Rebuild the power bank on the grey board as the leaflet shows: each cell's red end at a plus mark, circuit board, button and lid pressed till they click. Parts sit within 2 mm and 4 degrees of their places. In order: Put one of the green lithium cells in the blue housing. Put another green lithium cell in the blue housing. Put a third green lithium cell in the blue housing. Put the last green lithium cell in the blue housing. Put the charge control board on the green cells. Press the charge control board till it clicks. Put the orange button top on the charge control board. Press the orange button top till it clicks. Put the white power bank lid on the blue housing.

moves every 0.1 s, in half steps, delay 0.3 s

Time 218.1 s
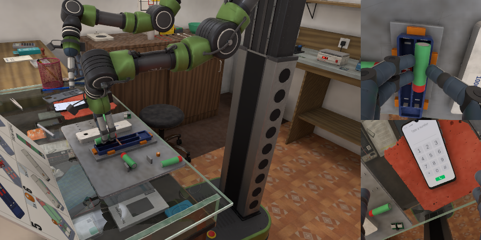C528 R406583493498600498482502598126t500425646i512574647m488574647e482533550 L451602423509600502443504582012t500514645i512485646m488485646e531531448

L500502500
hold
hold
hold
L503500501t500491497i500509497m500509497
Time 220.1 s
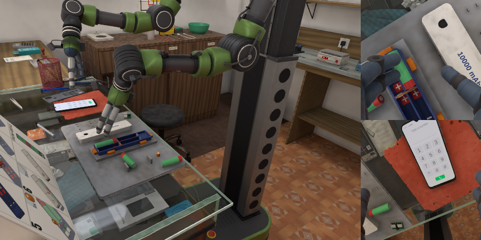C528 R407583493498600498482502598126t500425646i512574647m488574647e482533550 L449599432458589485505519598050t500534645i512467646m488467646e549544460

L498498532437608485500
L498498532435608482500
L498498532435608482500
L498498532436606483500
L497500530434606484500
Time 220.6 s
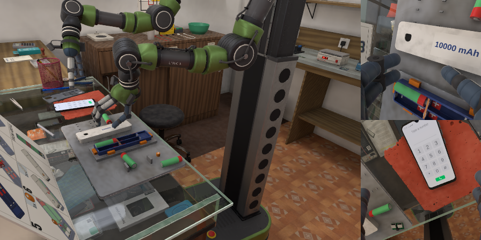C528 R406583493498600498482502598126t500425646i512574647m488574647e482533550 L448599439446583486567553552050t500534645i512467646m488467646e550544465

L499500529434606484500
L497500530432608485500
L500500531433608487500
L500500531433608487500
L500500531434606489500
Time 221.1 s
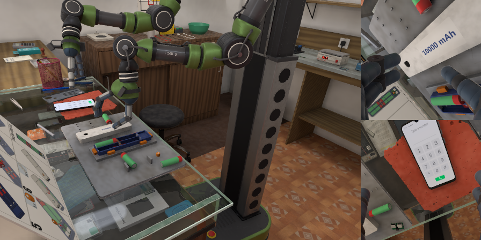C528 R406583493498600498482502598126t500425646i512574647m488574647e482533550 L447599446446583488581548466050t500534645i512467646m488467646e549544470

L499500529434606489500
L500500531434606489500
L498500532434608489500
L498502539434608489500
L497504544437608489500
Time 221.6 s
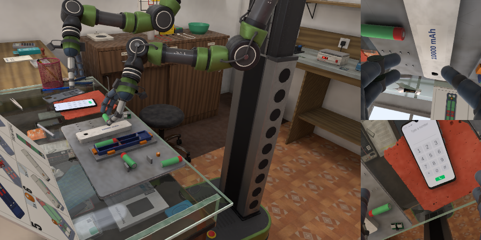C528 R406583493498600498482502598126t500425646i512574647m488574647e482533550 L446599452446584491531510406050t500534645i512467646m488467646e556547475

L495504550441608487500
L495504553446602489500
L495504550453594489500
L496502540464572491500
L499500529475550494500
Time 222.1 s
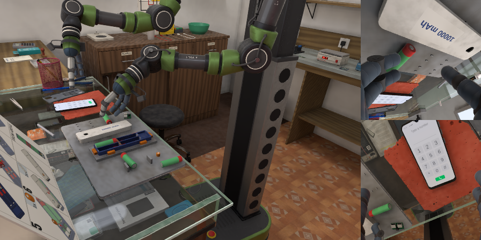C528 R406583493498600498482502598126t500425646i512574647m488574647e482533550 L445600460449586494456468416050t500534645i512467646m488467646e567549476

L499500517487528498500
hold
hold
hold
hold
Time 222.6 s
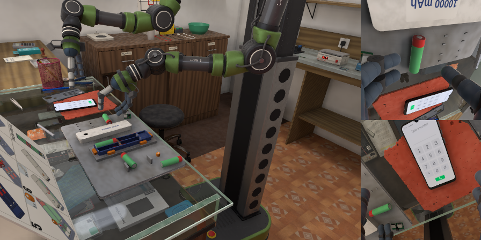C528 R406583493498600498482502598126t500425646i512574647m488574647e482533550 L444601467452588497425457450050t500534645i512467646m488467646e570550476

L500500500501500490500t500495500i500505500m500505500
L497504499502500480500
L487510498502500461500i500505500m500505500
L483518499503500444500t500495500i500505500m500505500
L477524500503502432500i500505500m500505500
L479528501505502431500t500496500i500505500m500505500
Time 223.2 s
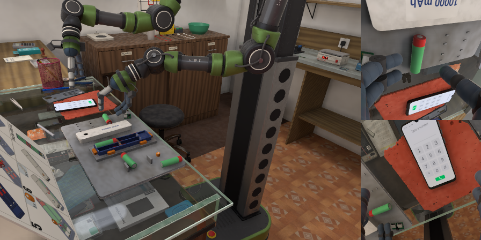C528 R406583493498600498482502598126t500425646i512574647m488574647e482533550 L444601467455589497423460450044t500531645i512470646m488470647e568550476

L487528501504502449500t500496500i500505500m500505500
L496524500t500496500i500505500m500505500
L503516501500500488500t500496500i500505500m500505500
Lt500496500i500505500m500505500
Lt500496500i500505500m500505500
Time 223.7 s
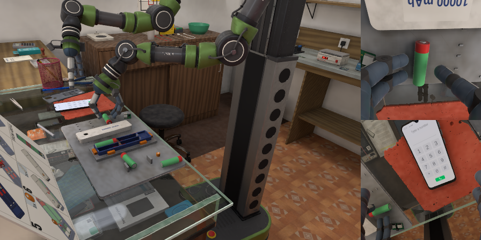C528 R406583493498600498482502598126t500425646i512574647m488574647e482533550 L440607467495600500414495450031t500525645i512477646m488477646e545543476

Lt500496500i500505500m500505500
Lt500496500i500505500m500505500
Lt500496500i500505500m500505500
L502500499t500501500i500501500m500501500
Lt500495498i500504498m500504498
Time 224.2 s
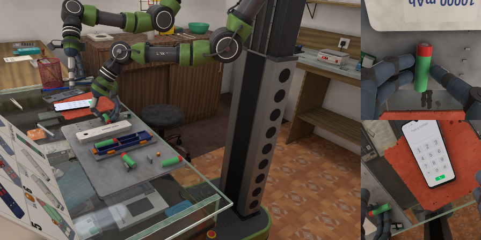C528 R407583494498600498482502598126t500425646i512574647m488574647e482533550 L441609467500600500413500450017t500519645i512484647m488484647e542542476

Lt500489495i500508496m500508496
Lt500485494i500511495m500511495
hold
Lt500487495m500510496
L502492499t500488495
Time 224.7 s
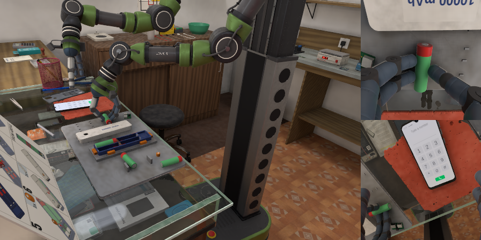C528 R406583494498600498482502598126t500425646i512574647m488574647e482533550 L440609467500600500413500450013t500517645i512487646m488487646e542542476

L502482499
L505466490498494513500
L513452476496484535500
L523450453497470560500
L532458433500454580500
L535468420507438580500
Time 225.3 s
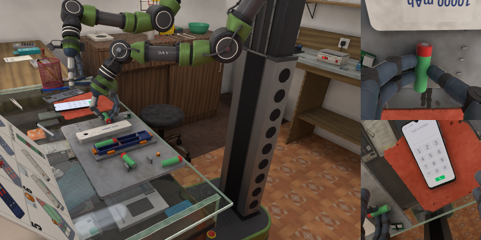C528 R406583493498600498482502598126t500425646i512574647m488574647e482533550 L440607467499600500414499449012t500516644i512487646m488487646e543542476

L535476412519420568500
L531482408531408551500
L527486406543398535500
L524490405549394519500
L523490404555392506500
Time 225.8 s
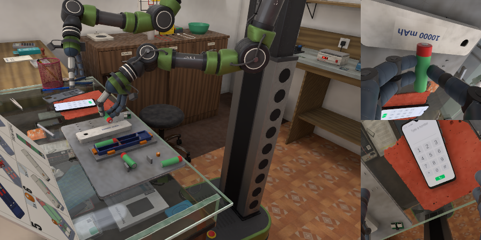C528 R407583493498600498482502598126t500425646i512574647m488574647e482533550 L445599454455589493445466424011t500516644i512487646m488487646e566549475

R503498501 L525492403562398486500
L524492401567410461500
L521496408570428443500
L515500418569448429500
L511504437558466434500
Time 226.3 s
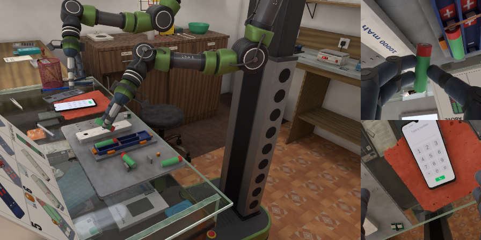C528 R406583493498600498482502598126t500425646i512574647m488574647e482533550 L449597434451586487516494401011t500516644i512487646m488487646e560548472

L508510460541482452500
L509512480524490471500
L510508494510496487500
hold
hold
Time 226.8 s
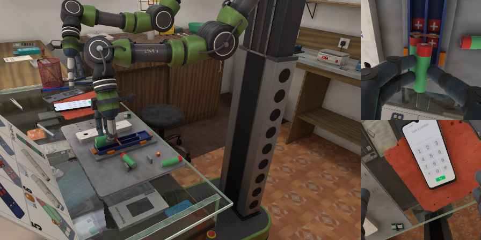C528 R406583493498600498482502598126t500425646i512574647m488574647e482533550 L453599419489598515554519418011t500516644i512487646m488487646e530533456

hold
hold
hold
hold
L503502501507498503500
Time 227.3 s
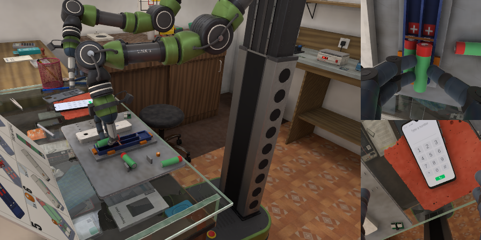C528 R407583493498600498482502598126t500425646i512574647m488574647e483533550 L454600418495598520557519420011t500516644i512487646m488487646e527530453

L504508500511498507500
L504512500511498507500
L503512498
L502508499
hold
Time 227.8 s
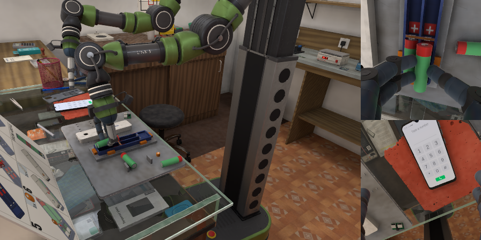C528 R406583493498600498482502598126t500425646i512574647m488574647e483533550 L454601418494597522557522421011t500516644i512487646m488487646e527530453

hold
L501498502
hold
hold
L502500499t500491497i500508497m500508497
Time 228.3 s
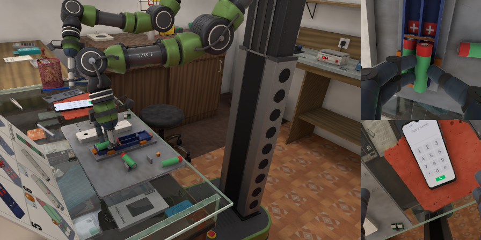C528 R406583493498600498482502598126t500425646i512574647m488574647e482533550 L454603417492596525557525422011t500516644i512487646m488487646e527529452

Lt500497499i500503499m500503499
Lt500501500i500499500m500499500
Lt500502500i500498500m500498500
L503486501498498501500t500503500i500497500m500497500
L508474502496494505500t500508500i500491500m500491500
L524468501480476517500t500516500i500483500m500483500
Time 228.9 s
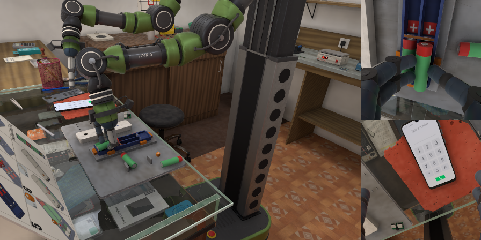C528 R406583493498600498482502598126t500425646i512574647m488574647e482533550 L454603417492596525557525422014t500517645i512486646m488486646e527529451

L545470501465454531500t500513501i500484501m500484501
L564480501456432543500i500489500m500489500
L577486499457416552500t500504500i500495500m500495500
L578494497474402553500t500502500
L576498493495392550500
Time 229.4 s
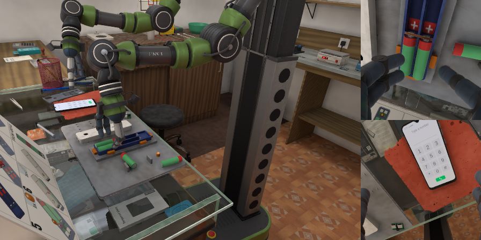C528 R406583493498600498482502598126t500425646i512574647m488574647e482533550 L457599417479597511566522428045t500532645i512470647m488470647e535536456

L567502491521386541500
L562504490540386534500
L558502490552386531500
L556502492556388529500
L557500493558388530500
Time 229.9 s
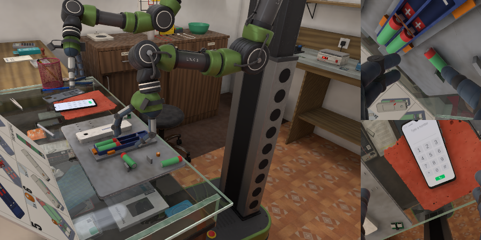C528 R407583493498600498482502598126t500425646i512574647m488574647e482533550 L471598415454585476589544484050t500534645i512467646m488467647e559547466

L557500493557388531500
L559500492557386531500
L559502492557386531500
L563504492556386529500
L569506490554386528500
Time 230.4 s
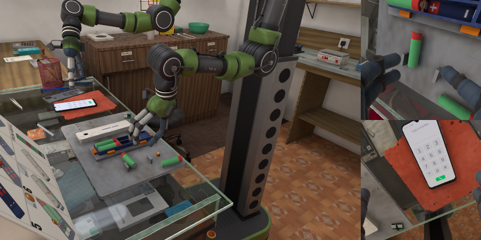C528 R406583493498600498482502598126t500425646i512574647m488574647e482533550 L482598413456585472555550566050t500534645i512467647m488467647e567549466

L575506489551390522500
L580506488545400517500
L569506490535422511500
L552504494523446507500
L531502497511470503500
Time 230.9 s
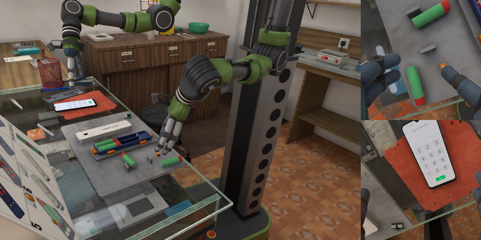C528 R406583493498600498482502598126t500425646i512574647m488574647e482533550 L495600411462588472478521595050t500534645i512467647m488467647e579550472

hold
hold
hold
L501500502500500500500
hold
